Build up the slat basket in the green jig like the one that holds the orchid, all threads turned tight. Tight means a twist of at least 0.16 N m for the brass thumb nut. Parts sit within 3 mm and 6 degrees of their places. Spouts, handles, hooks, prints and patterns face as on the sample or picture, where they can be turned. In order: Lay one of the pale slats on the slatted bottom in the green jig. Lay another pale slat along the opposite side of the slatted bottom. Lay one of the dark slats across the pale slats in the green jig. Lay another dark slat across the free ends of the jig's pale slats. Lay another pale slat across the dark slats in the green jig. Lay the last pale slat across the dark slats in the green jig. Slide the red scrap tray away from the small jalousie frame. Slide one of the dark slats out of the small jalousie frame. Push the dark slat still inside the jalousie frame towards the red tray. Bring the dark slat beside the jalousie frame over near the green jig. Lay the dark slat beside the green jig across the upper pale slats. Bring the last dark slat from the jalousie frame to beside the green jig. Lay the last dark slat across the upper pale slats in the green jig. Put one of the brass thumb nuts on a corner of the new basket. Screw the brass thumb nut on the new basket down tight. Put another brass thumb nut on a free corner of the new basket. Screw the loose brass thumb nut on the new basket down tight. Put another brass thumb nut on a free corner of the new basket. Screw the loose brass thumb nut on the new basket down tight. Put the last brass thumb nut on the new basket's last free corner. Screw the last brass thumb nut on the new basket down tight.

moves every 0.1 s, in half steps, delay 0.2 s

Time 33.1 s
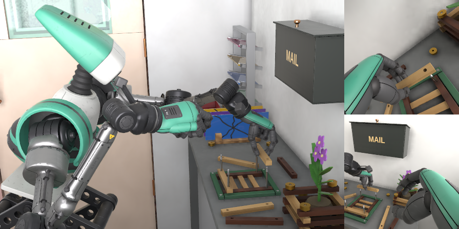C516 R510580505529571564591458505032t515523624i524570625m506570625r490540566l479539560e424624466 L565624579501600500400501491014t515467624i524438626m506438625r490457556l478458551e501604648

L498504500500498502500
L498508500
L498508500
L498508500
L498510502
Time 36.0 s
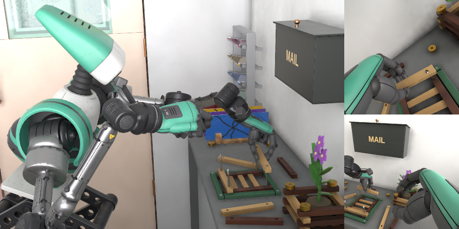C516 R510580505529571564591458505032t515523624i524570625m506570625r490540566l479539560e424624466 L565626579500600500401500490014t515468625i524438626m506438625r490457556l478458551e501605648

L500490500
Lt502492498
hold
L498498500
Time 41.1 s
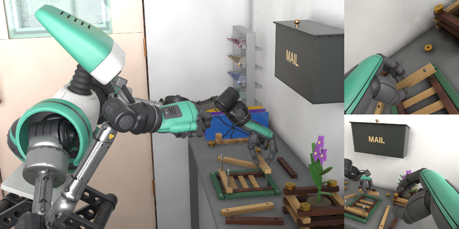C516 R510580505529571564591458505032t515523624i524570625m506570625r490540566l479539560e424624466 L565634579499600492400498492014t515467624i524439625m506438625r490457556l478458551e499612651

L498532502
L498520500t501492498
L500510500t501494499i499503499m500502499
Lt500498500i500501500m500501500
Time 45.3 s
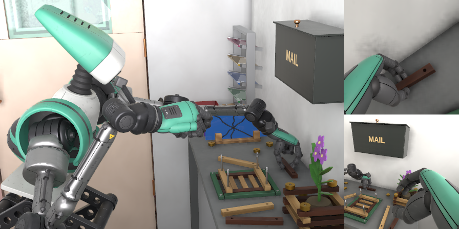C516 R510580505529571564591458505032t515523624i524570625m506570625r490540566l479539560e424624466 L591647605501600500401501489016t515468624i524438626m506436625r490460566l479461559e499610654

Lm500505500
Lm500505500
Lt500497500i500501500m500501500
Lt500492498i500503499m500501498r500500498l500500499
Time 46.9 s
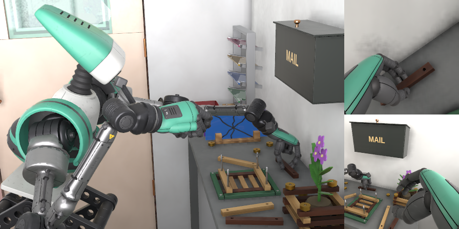C516 R510580505529571564591458505032t515523624i524570625m506570625r490540566l479539560e424624466 L591647605501600500401501489014t515468624i524439625m506440625r491460558l479460553e499610654

L488440499500512502500t499493498m500504498l500499499
L482432498500522500500i500502499r499499499
L476436496500536500500t499493498r500498499
L469448493500550500500e494486538
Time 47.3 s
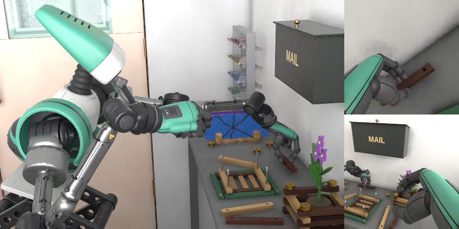C516 R510580505529571564591458505032t515523624i524570625m506570625r490540566l479539560e424624466 L589638604500600500400500495014t515469624i523439625m506440625r490459557l478459551e499607657

L461458490500556500500e490492539
L455466488498556500500m500504499e489498535
L449476485498556502500t500494499e489502531
L447484485500558502500
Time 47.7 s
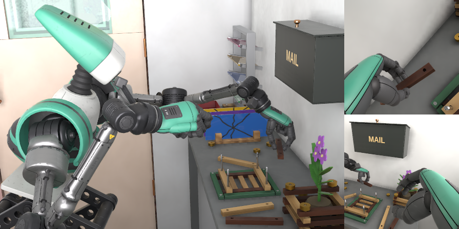C516 R510580505529571564591458505032t515523624i524570625m506570625r490540566l479539560e424624466 L580627602501600500406501535014t515469624i523439625m506440625r490457556l478458551e497605664

L445492483500558502500
L446492481500556500500
L445496483500556500500
L443496483500558502500
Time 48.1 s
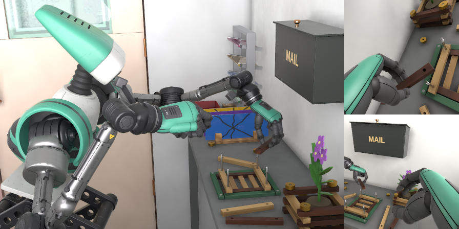C516 R510580505529571564591458505032t515523624i524570625m506570625r490540566l479539560e424624466 L569624598501600500429500570015t515469624i523439624m506440625r490457556l478458551e495607669

L443496483500558502500
L445496483500556502500
L447498483500554502500
L453500485500548502500
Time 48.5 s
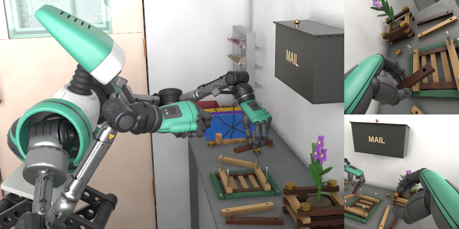C516 R510580505529571564591458505032t515523624i524570625m506570625r490540566l479539560e424624466 L557623595501600500464500593015t515469624i523439624m506440625r490457556l478458551e494608670

L465504489500536502500
L480508494500526502500
L492506497
hold
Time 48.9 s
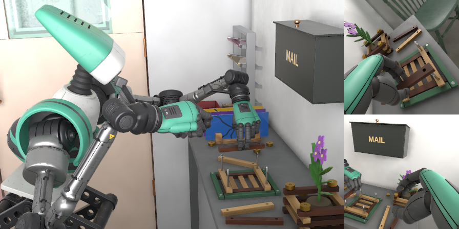C516 R510580505529571564591458505032t515523624i524570625m506570625r490540566l479539560e424624466 L550624592500600500489500599015t515469624i523439624m506440625r490457556l478458551e495609668

L498500500500500500500
hold
L500500500
L500502498500504498500
L498504498500506496500
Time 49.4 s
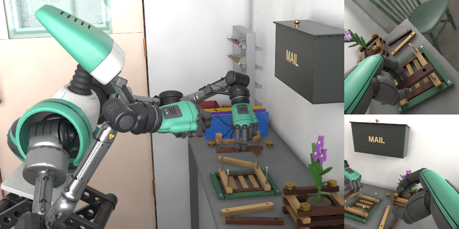C516 R510580505529571564591458505032t515523624i524570625m506570625r490540566l479539560e424624466 L549624592500600500493500600015t515469624i523439624m506440625r490457556l478458551e495610668

L496506498
L498506498500502498500
L500508500500502500500
L500510500
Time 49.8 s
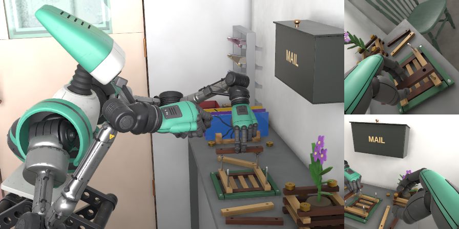C516 R510580505529571564591458505032t515523624i524570625m506570625r490540566l479539560e424624466 L549625592502600500496500600015t515469624i523439624m506440625r490457556l478458551e494610667

L498510500
L498508500
hold
L500502500
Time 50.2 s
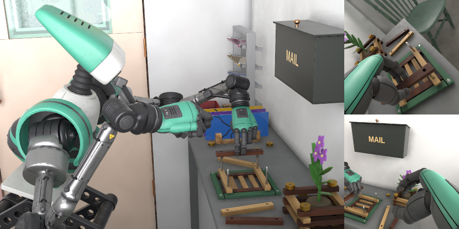C516 R510580505529571564591458505032t515523624i524570625m506570625r490540566l479539560e424624466 L549628592502600500497500600015t515469624i523439624m506440625r490457556l478458551e494611668

hold
hold
L500512500
L500528500e495506508
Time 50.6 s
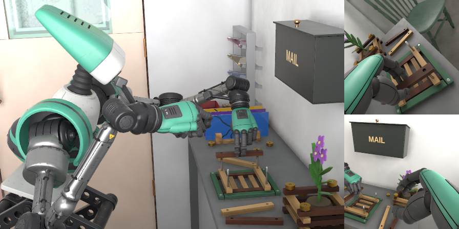C516 R510580505529571564591458505032t515523624i524570625m506570625r490540566l479539560e424624466 L549628592502600500497500600015t515469624i523439624m506440625r490457556l478458551e494612668

L500540500
L500542502
L498538502
L498528500
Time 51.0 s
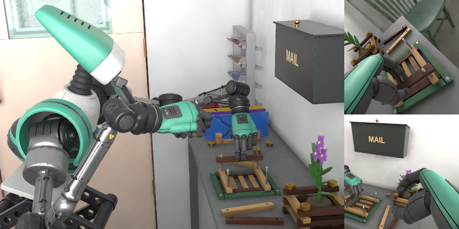C516 R510580505529571564591458505032t515523624i524570625m506570625r490540566l479539560e424624466 L549635592501600500497500600015t515469624i523439624m506440625r490457556l478458551e493614669

L500516500
L500508500t500495499i500501500m500503499
Lt500498500m500501500
L500498500t500501500i500499500m500499500
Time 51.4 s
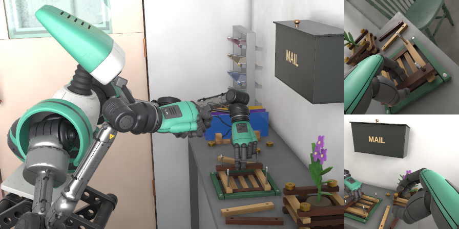C516 R510580505529571564591458505032t515523624i524570625m506570625r490540566l479539560e424624466 L549640592502600500497500600015t515469624i523439625m506440625r490457556l478458551e492616669

L500498500t500501500i500499500m500499500
L500498500t500502500i500498500m500498500
Lt500503500i500497500m500497500
Lt500506500i500494500m500493500r500501501l500501501
Li500493501m500492500r500501502l500501504
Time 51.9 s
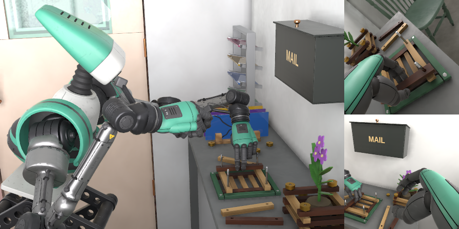C516 R510580505529571564591458505032t515523624i524570625m506570625r490540566l479539560e424624466 L549640592502600500497500600018t515471625i524437625m506438626r490457556l478458551e492616669

L500498500i500495501r500502506l500501503
Lr500501504l501501506
Lr500501507
R506508503498494502500t500501500i500499500m500499500 L498488502r500501505l501501504
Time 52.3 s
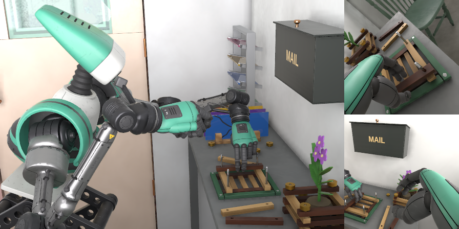C516 R510580505529571564591458505032t515523624i524570625m506570625r490540566l479539560e424624466 L549640592502600500497500600031t515476625i524430626m506430626r490459560l478460554e492616669

R518522506492484503500t500506499i500497499m500497499r500500499l500501499 L497466506498498502500r500501503l500500502
R533540511483472506500t500501500i500499500m500499500r500500501l500501500 L496444518495490506500r500500502l500500501
R546558519477462508500m500501500 L492426537491480509500l500500501
R554570521473454507500t500497501m500502501l500500501e544446486 L490418557489472513500
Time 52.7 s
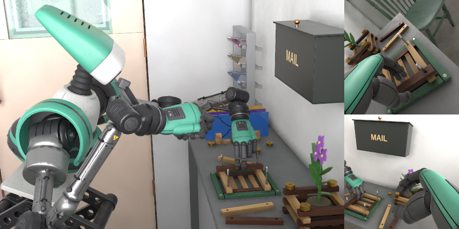C516 R513583506523574563591460514027t515526624i524569625m506568625r490540565l479539559e426620464 L549635592501600499495501600032t515477625i524430626m506430626r490460565l479461559e492614670

R558576522469452505500e570466501 L487418571487470515500
R560578522468450501500 L485418575485470515500
R560580524468450499500 L485422575485470515500
R558578528468450495500 L485420575483470512500e465474555
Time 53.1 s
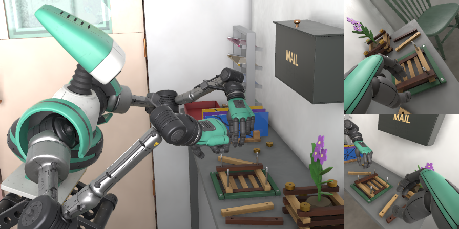C516 R525601510497588547579473555031t515524624i524569625m506570625r490540566l478539560e440613464 L546616607492599488472509596032t515477625i524430626m506430626r490460566l479461560e487610681

R554578527469450491500 L483420577483470510500
R554578527469448487500 L481418577483470510500
R554578527471448485500 L483422577483470510500
R552576525473450483500 L483422575481470508500
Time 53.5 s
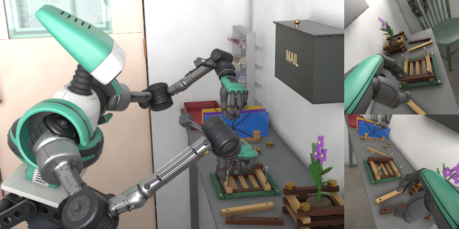C516 R535616514488596526555484582031t515524624i524569625m506570625r490540566l478539560e459615474 L542601620489596475453517587032t515477625i524430626m506430626r490460566l479461560e479605692

R548574523476454482500 L483422577479472506500
R538562520480460480500 L481420576480472504500
R529544513485470485500 L481420576482470504500
R517526508493482489500 L481422573482470504500e451470533
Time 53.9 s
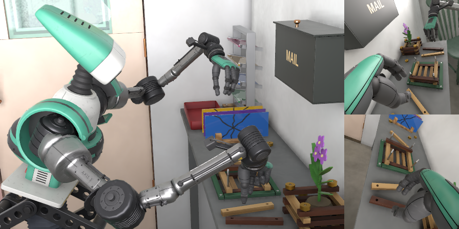C516 R546634519495600503518498598031t515524624i524569625m506570625r490540566l478539560e471614484 L538582638492590457433527569032t515477625i524430626m506430626r490460566l479461560e470601701

L481426569482472502500
R500502500 L482438559484476500500
L488456543488484501500
L494474525494490499500
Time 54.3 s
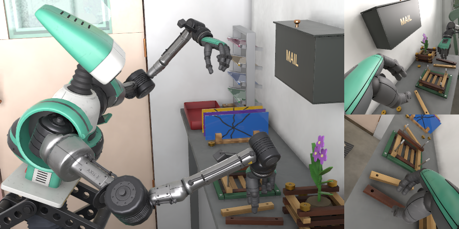C516 R549638520500600500510500600031t515524624i524569625m506570625r490540566l478539560e472614486 L535566652501584445420533550032t515477625i524430626m506430626r490460566l479461560e460595707

L497488510498496500500
hold
hold
L500500500
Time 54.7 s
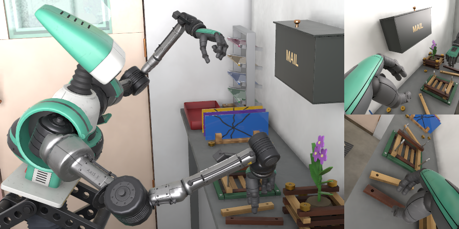C516 R549638520500600500510500599031t515524624i524569625m506570625r490540566l478539560e472614486 L534563655503582443418535545032t515477625i524430626m506430626r490460566l479461560e458594708

R500506500
R500520500
R498534500
R498542500498500502500
R500540500t500502500m500499500
